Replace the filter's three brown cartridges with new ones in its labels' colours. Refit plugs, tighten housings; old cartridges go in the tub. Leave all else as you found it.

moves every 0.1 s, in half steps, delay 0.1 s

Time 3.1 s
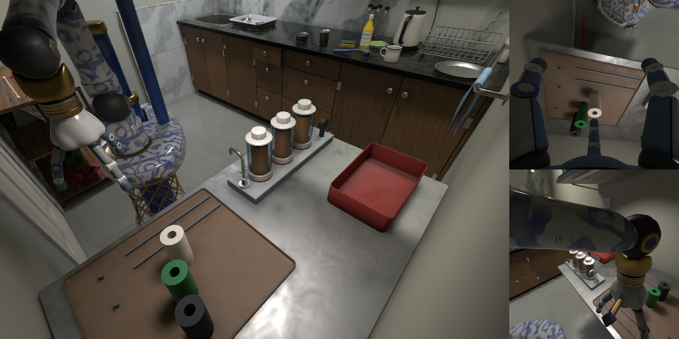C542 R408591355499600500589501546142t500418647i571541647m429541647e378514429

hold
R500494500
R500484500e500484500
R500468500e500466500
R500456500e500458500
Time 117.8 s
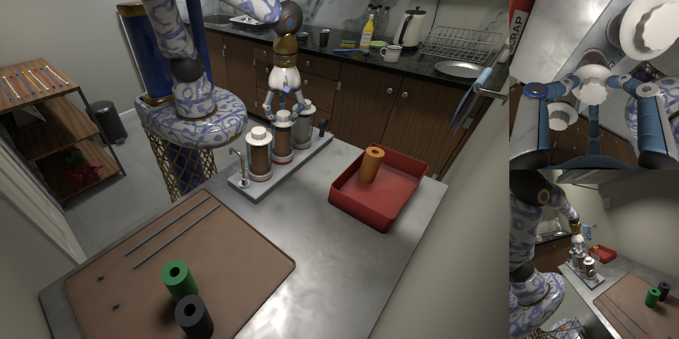C542 R514596420500600500421500561051t500466646i528516646m471516646e440500421

R501498502500606500500i501501500
R500500500500606500500t500501500
R500500500500608500500
R500498500500606500500
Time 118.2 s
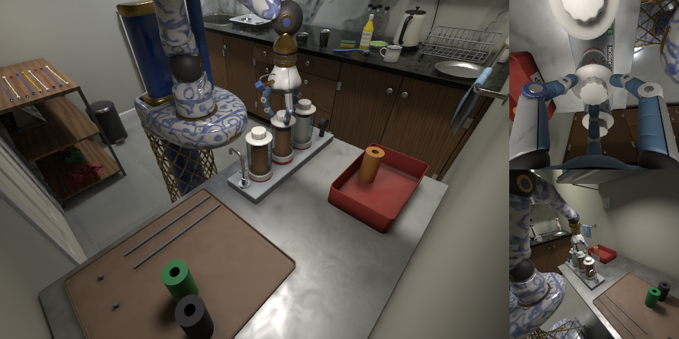C542 R514596421500600500491500600055t500464647i530518647m469517646e444494434

R500498500500606500500
R500500500500606500500
R500500500500608500500
R500498500500606500500
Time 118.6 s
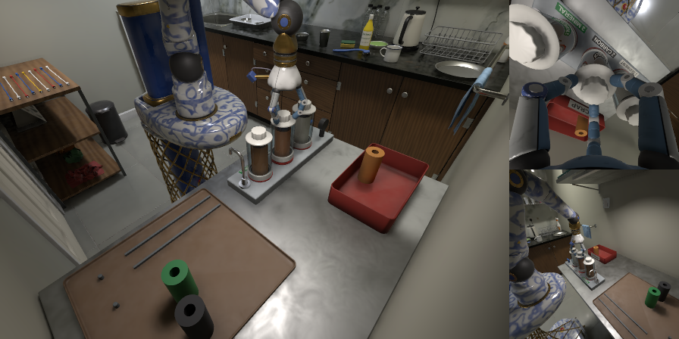C542 R514596421500600500567500574055t500464647i530518646m469517646e448492442

R500500500500608500500
R500500500500608500500
R500500500500608500500
R500498500500608500500
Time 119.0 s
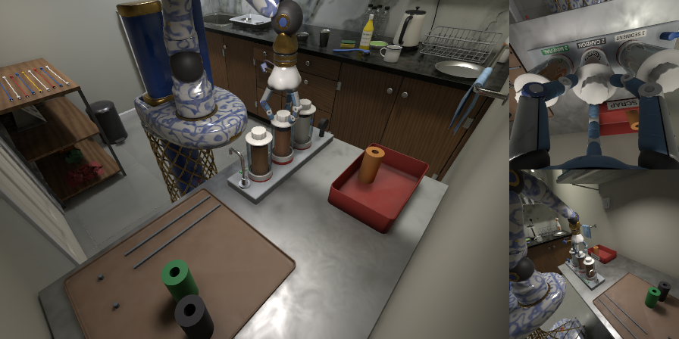C542 R514596421500600500600500501055t500464647i531518646m469517646e449491446

R500498500500606500500
R500500500502608499500
R500500500502608499500
R499500498500608500500
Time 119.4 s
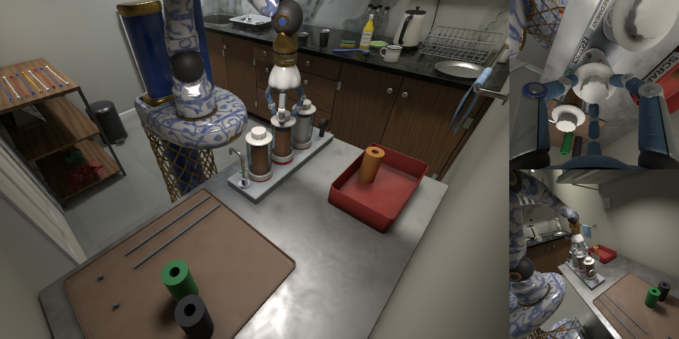C542 R514596421500600500569500428055t500464647i531518646m469517646e451490449

R500500500500608500500
R500500500500608500500
R500498500500608500500
R500498500500608500500
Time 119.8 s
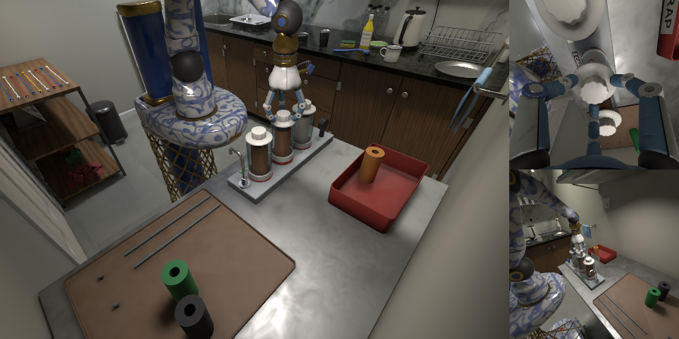C542 R514596421500600500504500400055t500464647i531518646m469517646e452490450

R500500500500608500500
R500500500500608500500
R500500500500608500500
R500498500500606500500
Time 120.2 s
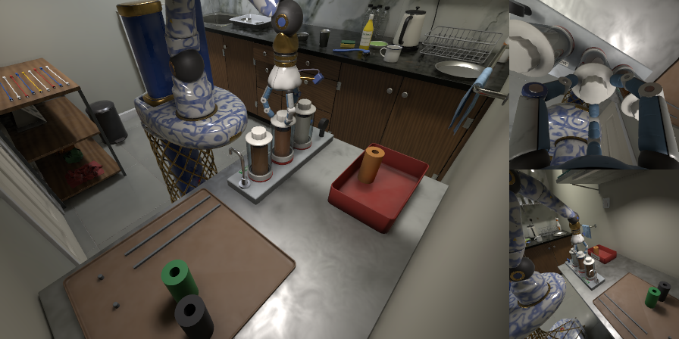C542 R514596421500600500429500430055t500464647i531518646m469517646e452490451

R500498500502608499500
R500500500502606499500
R500500500500576500500
hold
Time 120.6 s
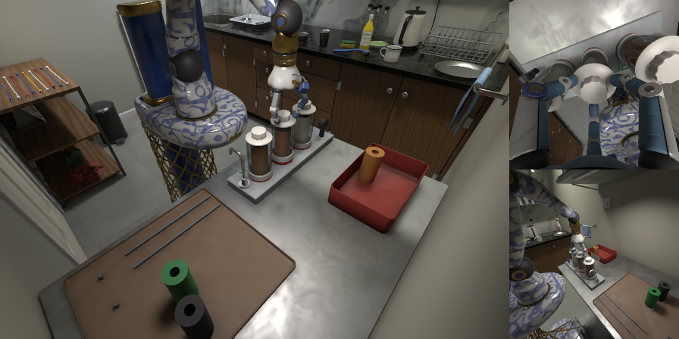C542 R514596421500600500401500514055t500464647i531518646m469517646e453490453

R500500500500506500500
hold
Rt500501500i499500500
R500500500500496500500t500507500i495497500m505497500
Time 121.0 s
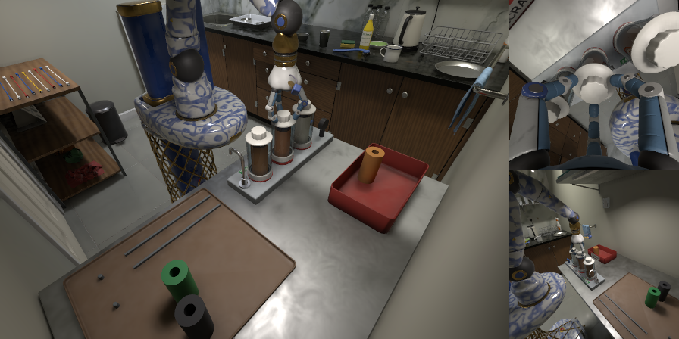C542 R514596421500600500404500528055t500464647i531518646m469517646e453490453

R500500500500494500500t500512500i490494500m510495500
R500500500500480500500t500512500i490494500m510495500e497500492
R500498500500460500500t500502499i497498499m502499499
R497498500500434500500t500510496i488493495m512493495
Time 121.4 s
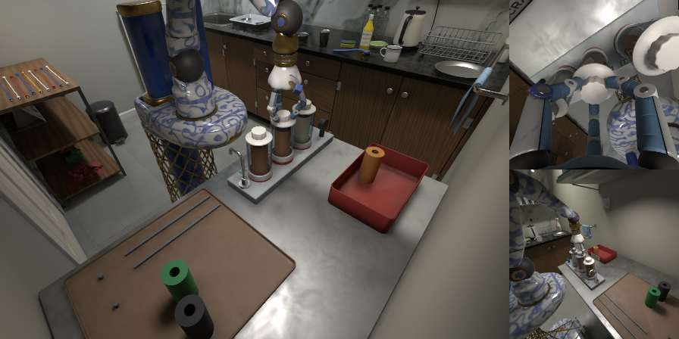C542 R515596421500600500403500524041t500473647i525514647m475514646e453490452

R498500501498412501500t500521489i475484484m527485484
R500498500498400501500t500531483i465479475m537480475
R500498500500396500500m535481476
R498498501500396500500i467481476
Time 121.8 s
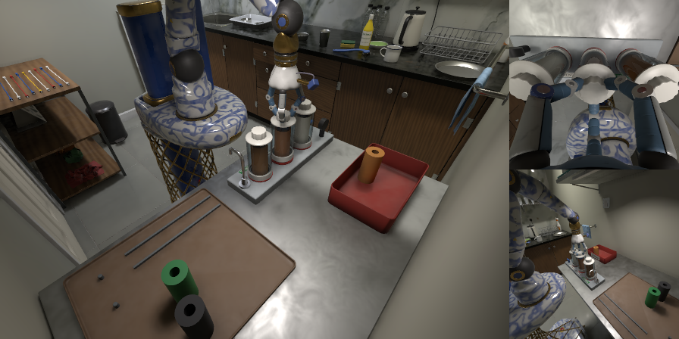C542 R515596421499600500408499460034t500475646i521512645m478512645e452490451

R498498501500396500500
R497498500500396500500i467480476
R497498500500396500500
R497498500500396500500e493500490
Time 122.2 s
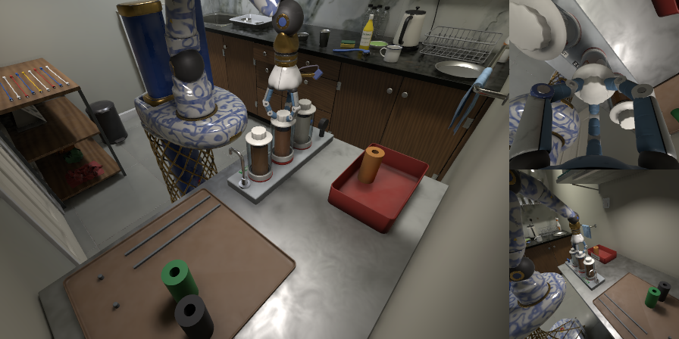C542 R515596421500600500465500406034t500475645i521512645m478513645e452490451

R497498500500396500500
R497498500500396500500
R497498500500396500500
R499498498500396500500
